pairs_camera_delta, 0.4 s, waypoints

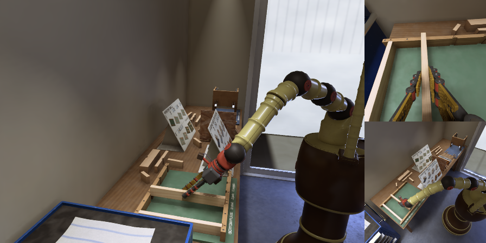R 21 305 1119, -66 65 37, 23 -29 93, 18. Base. Camera 1506, 2 -95 -30

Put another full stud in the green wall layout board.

position x=-1 y=+22 z=+6 rotation rx=-0.2 ry=+0.2 rz=-0.7 grip=-10 | base forward=+0 left=+0 turn_left=+0.0
